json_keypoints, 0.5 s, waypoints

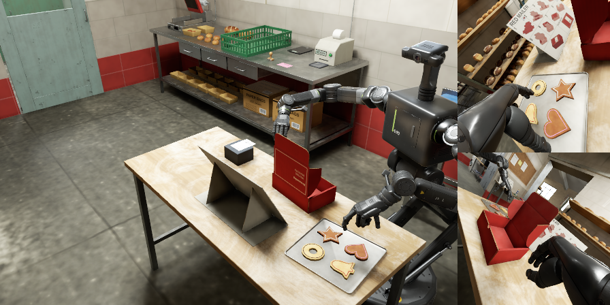R 489 -335 973, 22 36 -91, 48 77 42, 10, tips 15 34 124, 21 59 125, 4 59 125, -12 60 121, -27 62 110. L 484 307 952, 2 0 -100, -95 32 -2, 96, tips 15 12 123, 23 -106 124, 6 -106 125, -10 -40 66, -22 -39 60. Base. Camera 1229 1161 1879, -25 -83 -50, -95 31 -4
{"right": {"points": [462.4, -378.4, 1081.8, 482.1, -346.5, 966.8, 496.2, -323.6, 979.5], "thumb": [14.9, 34.3, 124.5], "index": [20.9, 59.2, 125.4], "middle": [3.9, 58.9, 125.1], "ring": [-12.3, 59.7, 121.2], "little": [-27.1, 61.6, 109.7]}, "left": {"points": [481.5, 307.0, 1071.5, 428.8, 325.5, 950.5, 538.7, 288.3, 952.6], "thumb": [14.6, 12.1, 122.8], "index": [23.4, -105.8, 124.3], "middle": [6.3, -105.9, 125.3], "ring": [-9.9, -39.7, 66.4], "little": [-21.5, -38.8, 59.8]}, "base": [0.0, 0.0, 0.000]}

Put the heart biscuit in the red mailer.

{"right": {"points": [462.4, -378.4, 1081.6, 482.3, -346.1, 966.8, 496.2, -323.6, 979.3], "thumb": [14.8, 34.8, 124.0], "index": [20.8, 59.6, 124.8], "middle": [3.9, 59.0, 125.2], "ring": [-12.4, 59.7, 121.3]}, "left": {"points": [483.1, 311.1, 1003.9, 430.5, 329.1, 882.9, 540.1, 293.0, 884.9], "thumb": [14.6, 11.2, 123.7], "index": [23.4, -104.3, 125.1], "middle": [6.3, -105.1, 125.3], "ring": [-9.9, -39.8, 66.3], "little": [-21.3, -38.6, 60.2]}, "base": [-0.1, -0.1, 0.000]}
